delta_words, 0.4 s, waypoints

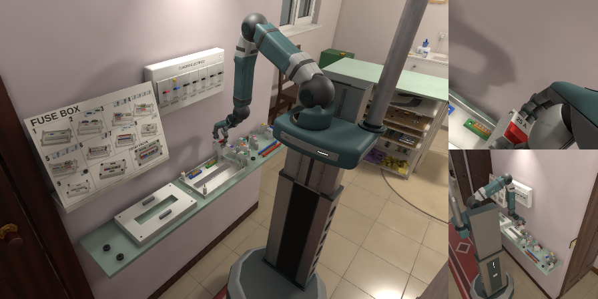R 1 767 1221, -1 100 2, -67 -2 74, 39, tips 16 19 124, 21 73 125, 4 73 125. Base. Camera 936, 1 56 83, 100 -3 0

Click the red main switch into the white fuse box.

R left 2 up 1 near 2 tipaway 0 close 15t502526493i500483496m500491498 B588500500
